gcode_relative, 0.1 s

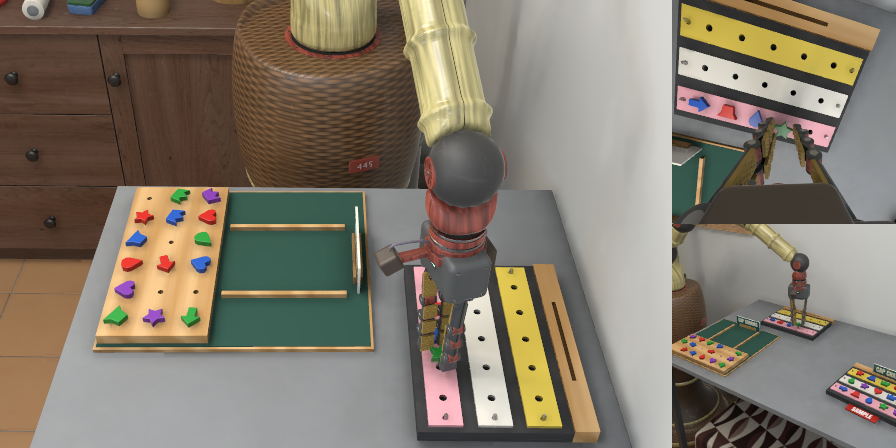R 759 -122 66, -1 0 -100, 100 -5 -1, 28. Base. Camera 1393 -511 871, -72 28 -64, 35 94 1

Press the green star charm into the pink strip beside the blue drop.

G91 G1 X-0.4 Y1.0 Z-1.7 A0.0 B0.0 C0.0 S19.3
